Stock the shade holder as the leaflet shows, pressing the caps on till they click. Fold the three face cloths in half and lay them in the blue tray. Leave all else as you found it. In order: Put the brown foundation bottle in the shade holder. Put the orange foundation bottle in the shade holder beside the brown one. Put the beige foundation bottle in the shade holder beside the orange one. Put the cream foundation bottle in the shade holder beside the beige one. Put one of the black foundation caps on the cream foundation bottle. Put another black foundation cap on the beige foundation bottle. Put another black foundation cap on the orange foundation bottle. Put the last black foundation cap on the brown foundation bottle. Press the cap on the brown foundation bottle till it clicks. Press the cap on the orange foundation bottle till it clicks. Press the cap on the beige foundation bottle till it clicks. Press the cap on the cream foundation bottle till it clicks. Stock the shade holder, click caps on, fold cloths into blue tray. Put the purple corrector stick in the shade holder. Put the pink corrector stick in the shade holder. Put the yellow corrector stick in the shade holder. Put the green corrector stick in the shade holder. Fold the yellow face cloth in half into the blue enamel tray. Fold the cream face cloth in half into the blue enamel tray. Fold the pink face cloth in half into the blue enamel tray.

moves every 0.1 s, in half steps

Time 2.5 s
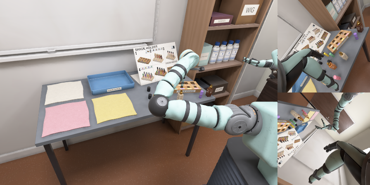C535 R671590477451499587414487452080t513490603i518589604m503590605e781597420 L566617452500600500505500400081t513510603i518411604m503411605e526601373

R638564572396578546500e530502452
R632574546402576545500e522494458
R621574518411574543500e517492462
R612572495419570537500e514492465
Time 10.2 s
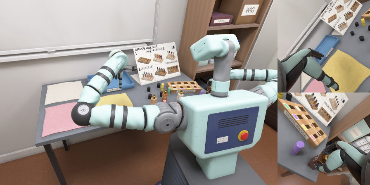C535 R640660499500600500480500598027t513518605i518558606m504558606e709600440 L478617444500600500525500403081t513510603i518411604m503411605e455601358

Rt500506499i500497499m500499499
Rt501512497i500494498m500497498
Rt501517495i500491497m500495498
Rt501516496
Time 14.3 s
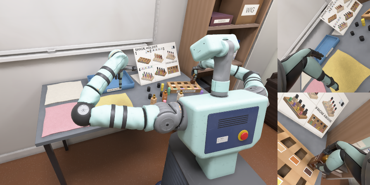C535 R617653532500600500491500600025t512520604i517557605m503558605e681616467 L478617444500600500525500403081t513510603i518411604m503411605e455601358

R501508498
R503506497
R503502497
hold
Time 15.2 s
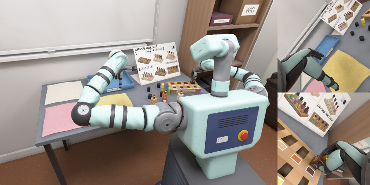C535 R617656531500600500491500600025t512520604i517557605m503558605e682618466 L478617444500600500525500403081t513510603i518411604m503411605e455601358

R501504498
R501504498
hold
hold
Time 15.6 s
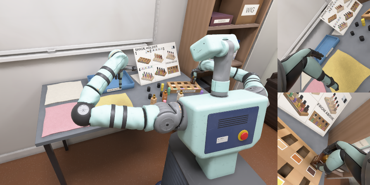C535 R617657532500600500492500600025t512520604i517557605m503558605e681618467 L478617444500600500525500403081t513510603i518411604m503411605e455601358

Rt501512497i500492498m500495498
Rt500504499i500497499m500498499
Rt500499500i500501500m500501500
Rt500499500i500501500m500502500
Rt500499500i500502500m500502500
Rt500498500i500502500m500503500
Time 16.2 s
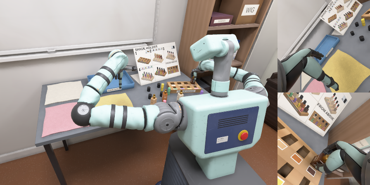C535 R617657532500600500492500600029t512518604i517559605m503560605e681618467 L478617444500600500525500403081t513510603i518411604m503411605e455601358

Rt500494500i500506500m500506500
Rt500491500i500510500m500509500
Rt500493500i500508500
hold
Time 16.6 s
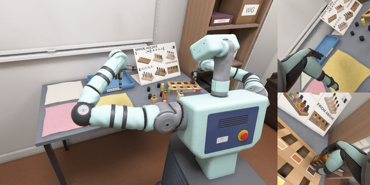C535 R617657532500600500492500600045t512510604i517568605m503568605e681618467 L478617444500600500525500403081t513510603i518411604m503411605e455601358

hold
hold
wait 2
R501484498
R501468498
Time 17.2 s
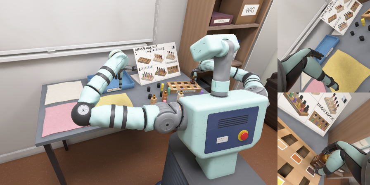C535 R617656532500600500492500600047t512509604i517569605m503570605e681618467 L478617444500600500525500403081t513510603i518411604m503411605e455601358

R501456496
R501446496
R498438496
R491434492
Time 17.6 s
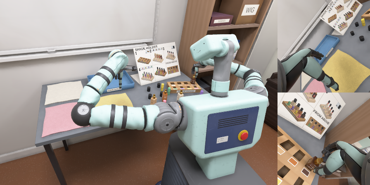C535 R617645531500600500492500600047t512509604i517569605m503570605e681612467 L478617443500600500525500403081t513510603i518411604m503411605e455601358

R471446476
R451464456
R436480446
R433492443
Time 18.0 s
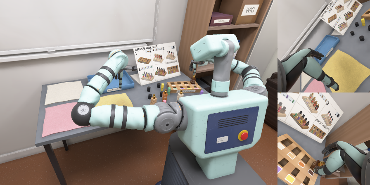C535 R607637523500600500492500600047t512509604i517569605m503570605e676608470 L478617443500600500525500403081t513510603i518411604m503411605e455601358

R431498442500498500500
R432498440
R434496442
R433496443
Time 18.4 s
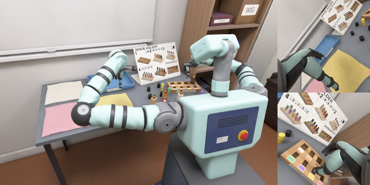C535 R592637510501600500491500600047t512509604i517569605m503570605e667606474 L478617444500600500525500403081t513510603i518411604m503411605e455601358

R433496443
R431496442
R431496442
R434496442
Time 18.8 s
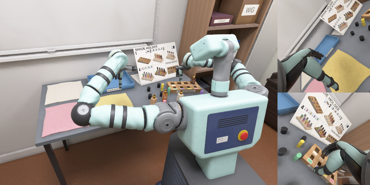C535 R576637498501600500491500600047t512509604i517569605m503570605e653601477 L478617444500600500525500403081t513510603i518411604m503411605e455601358

R434496442
R434498442
R434504445
R437512447
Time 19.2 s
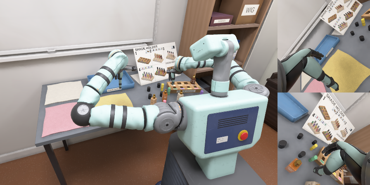C535 R561638485501600500491500600047t512509604i517569605m503570605e636596477 L478617443500600500525500403081t513510603i518411604m503411605e455601358

R454532459
R474554472e464544499
R488560487
R498556496
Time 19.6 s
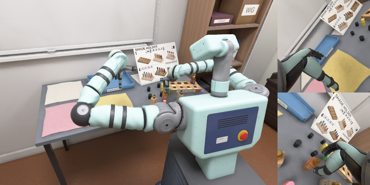C535 R553649479501600500491500600047t512509604i517569605m503570605e627602476 L478617443500600500525500403081t513510603i518411604m503411605e455601358

R503548497
R503540497
R503528497
R504518498
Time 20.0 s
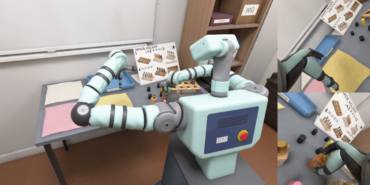C535 R553658479501600500491500600047t512509604i517569605m503570605e627609476 L478617443500600500525500403081t513510603i518411604m503411605e455601358

R503508500
hold
hold
hold
Rt500506500i500495500m501495500
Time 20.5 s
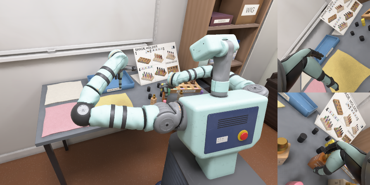C535 R553660479500600500491500600047t512509604i517569605m503570605e627610476 L478617443500600500525500403081t513510603i518411604m503411605e455601358

hold
Rt500506500i500495500m500495500
Rt500504500i500495500m500495500
Rt500504500i500495500m500495500
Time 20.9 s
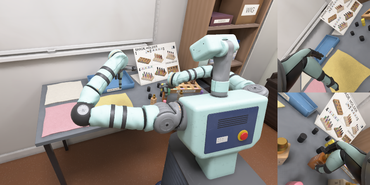C535 R553660479500600500491500600034t512516604i517562605m504563605e627610476 L478617443500600500525500403081t513510603i518411604m503411605e455601358

Rt500504500i500495500m500495500
Rt500504500i500495500m500495500
Rt500504500i500495500m500495500
Rt500501500i500499500m500499500
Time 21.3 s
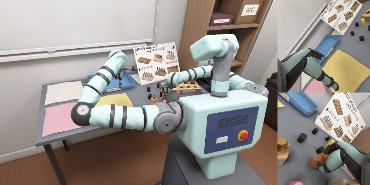C535 R553660479500600500491500600027t512518605i517558606m504558606e627610476 L478617443500600500525500403081t513510603i518411604m503411605e455601358

Rt501507499i500496499m500499499
Rt501513497i500492498m500497498
Rt501517496i500490497m500495498
Rt501515496
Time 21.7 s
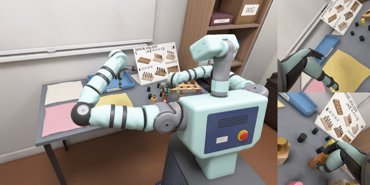C535 R553660479500600500491500600025t513520604i518558605m504558605e627610476 L478617443500600500525500403081t513510603i518411604m503411605e455601358

Rt501516496i500489497m500493498
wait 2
R503486497i499489497
R503472497
R501460498
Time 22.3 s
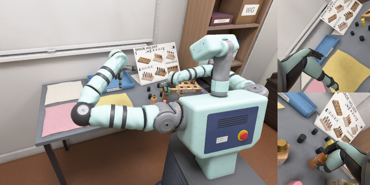C535 R553657479500600500491500600025t512520604i518557605m503558605e627608476 L478617444500600500525500403081t513510603i518411604m503411605e455601358

R503452500
R503444500e503474500
R503438500
R507432504
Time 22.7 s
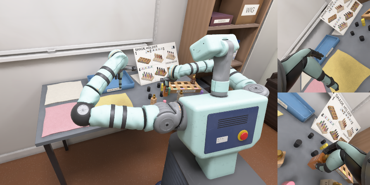C535 R553646479500600500491500600025t512520604i517557605m503558605e628600476 L478617444500600500525500403081t513510603i518411604m503411605e455601358

R515434510
R532454527
R549478544
R557492553e560530509
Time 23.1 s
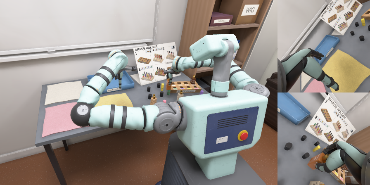C535 R560637485500600500491500600025t512520604i517557605m503558605e635595476 L478617443500600500525500403081t513510603i518411604m503411605e455601358

R557498553502498501500
R556500552
R556500552
R556500552
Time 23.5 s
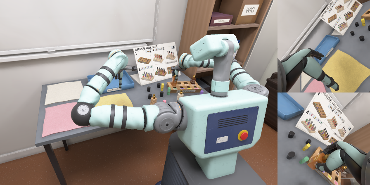C535 R571637497500600500490500600025t512520604i517557605m503558605e649602477 L478617444500600500525500403081t513510603i518411604m503411605e455601358

R557500550
R558498552
R557498553
R556500552500498500500
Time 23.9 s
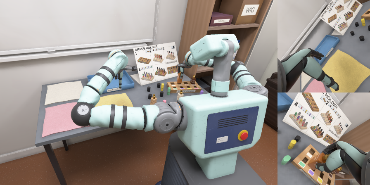C535 R584638510500600500490500600025t512520604i517557605m503558605e660605476 L478617444500600500525500403081t513510603i518411604m503411605e455601358

R556500552
R556500552
R556500552
R554502548
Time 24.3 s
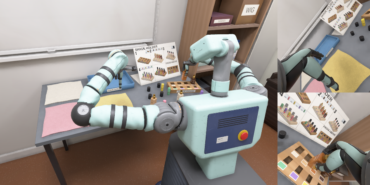C535 R595638522500600500489500599025t512520604i517557605m503558605e668608473 L478617444500600500525500403081t513510603i518411604m503411605e455601358

R548508543
R534522531
R521532518
R510534506
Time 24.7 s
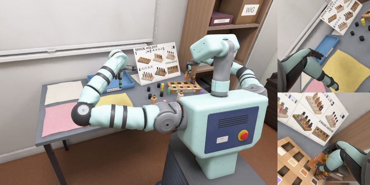C535 R603642529500600500489500599025t512520604i517557605m503558605e672612472 L478617444500600500525500403081t513510603i518411604m503411605e455601358

R503530500
R500522497
R501516496
R501506498
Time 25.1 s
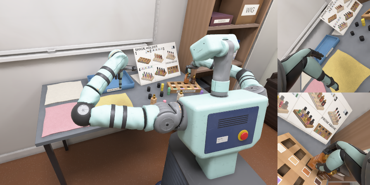C535 R603649530500600500489500599025t512520604i517557605m503558605e672615471 L478617444500600500525500403081t513510603i518411604m503411605e455601358

R501500498
hold
hold
R501498498498500499500
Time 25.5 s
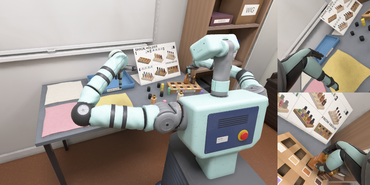C535 R603650530500600500489500599025t512520604i517557605m503558605e672615471 L478617444500600500525500403081t513510603i518411604m503411605e455601358

R500500500497498497500
R498502499m500495499
R501502498
R503504497
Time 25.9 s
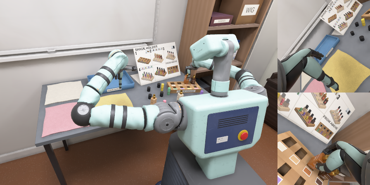C535 R603652530501600499488501599025t512520604i517557605m503558605e671615472 L478617444500600500525500403081t513510603i518411604m503411605e455601358

R503506497
R501508498
R501510498
R501512498
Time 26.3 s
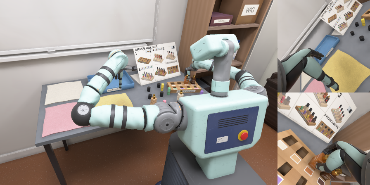C535 R603654530501600499488502599025t512520604i517557605m503558605e671617471 L478617444500600500525500403081t513510603i518411604m503411605e455601358

R501512498
R503510497
R503506497
R501502498
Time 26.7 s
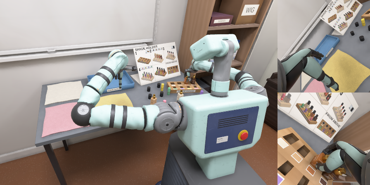C535 R603657530501600499488501599025t512520604i517557605m503558605e672618471 L478617444500600500525500403081t513510603i518411604m503411605e455601358

R501500498
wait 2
Rt501513497i500492498m501496499
Rt500504499i500497499m500499499
Rt500499500i500501500m500501500
Rt500499500i500501500
Rt500498500i500502500m500502500
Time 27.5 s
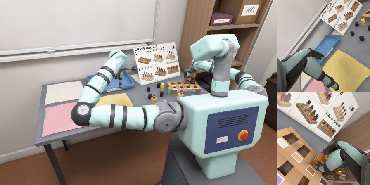C535 R603657530501600499488501599027t512518604i518559605m503559605e672619471 L478617444500600500525500403081t513510603i518411604m503411605e455601358

Rt500498500i500502500m500503500
Rt500495500i500505500m500506500
Rt500491500i500509500m500509500
Rt500493500i500508500
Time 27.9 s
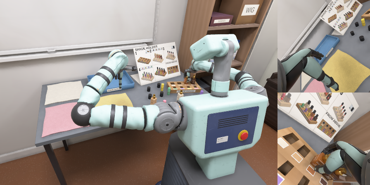C535 R603657530501600499488501599042t512512605i518566605m503567606e672619471 L478617444500600500525500403081t513510603i518411604m503411605e455601358

hold
hold
hold
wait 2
R501484498
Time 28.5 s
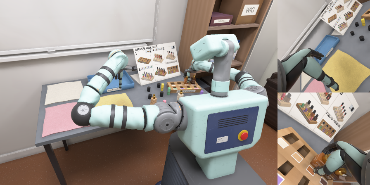C535 R603657530501600499488502599047t512509605i518569605m503570605e672619471 L478617444500600500525500403081t513510603i518411604m503411605e455601358

R501470498
R501458498
R501450498
R501440496
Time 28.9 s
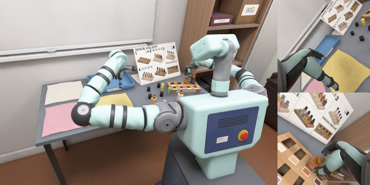C535 R603649530501600499488501599047t512509605i518569605m503570605e671615472 L478617443500600500525500403081t513510603i518411604m503411605e455601358

R495434490
R477444475500494500500
R457460458500488500500
R444478448500484500500
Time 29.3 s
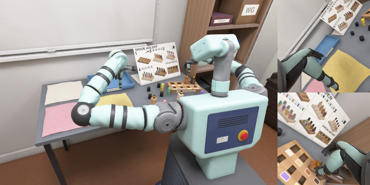C535 R596638523501600499482501598047t512509605i518569605m503570605e669609473 L478617443500600500525500403081t513510603i518411604m503411605e455601358

R438490443500482500500
R438496440500482500500
R438498440499482502500
R439498438499482502500
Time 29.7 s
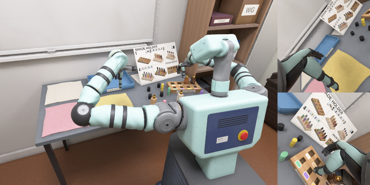C535 R582637510501600499469501595047t512509605i518569605m503570605e662608475 L478617443500600500525500403081t513510603i518411604m503411605e455601358

R438496440499482502500
R438496440499482502500
R438498440500480500500
R440498441500482500500e450510507
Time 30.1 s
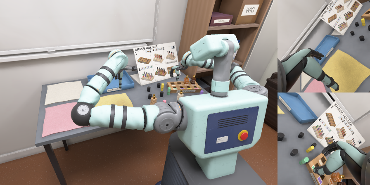C535 R568637497501600500456501590047t512509605i518569605m503570605e653608477 L478617443500600500525500403081t513510603i518411604m503411605e455601358

R441498440499482502500
R440496441500482503500
R440496441502482501500
R439496438500482500500
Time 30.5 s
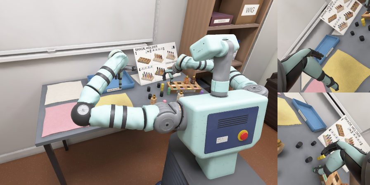C535 R554637484501600500444501583047t512509605i518569605m503570605e641608478 L478617443500600500525500403081t513510603i518411604m503411605e455601358

R438496440499482502500
R440498441499482502500
R441498440499482502500
R441504443500480503500
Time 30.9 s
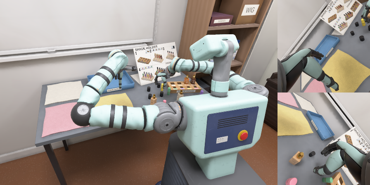C535 R540638471501600500433501574047t512509605i518569605m503570605e627607476 L478617443500600500525500403081t513510603i518411604m503411605e455601358

R446518446500480503500e446530486
R461538459502488501500
R479556475
R492558488499498502500
